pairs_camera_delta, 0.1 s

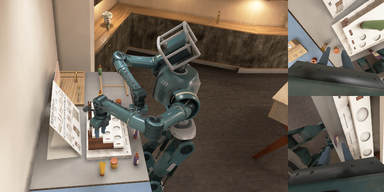R -44 161 1633, -10 81 57, -99 -7 -8, 36. L -232 199 1398, -11 81 57, 56 -42 71, 36. Base. Camera 1188, 10 -81 -58

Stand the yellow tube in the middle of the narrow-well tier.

R: position x=+0 y=+0 z=+0 | L: position x=+4 y=+27 z=-8 rotation rx=+0.7 ry=-7.1 rz=-5.6 | base forward=+0 left=+0 turn_left=+0.0
